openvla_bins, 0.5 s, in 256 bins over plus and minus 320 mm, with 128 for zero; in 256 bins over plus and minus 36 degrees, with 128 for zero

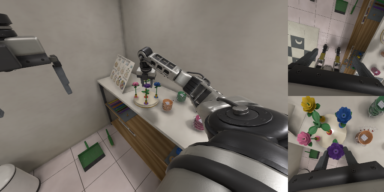R 21 -72 644, 7 67 74, 96 16 -23, 47. L -247 6 222, 0 82 57, 71 -41 58, 110. Base. Head -45 35. Camera 502, 0 -82 -57

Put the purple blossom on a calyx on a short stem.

125 131 132 128 128 128 87 128 128 128 128 128 128 255 128 128 128 128 128
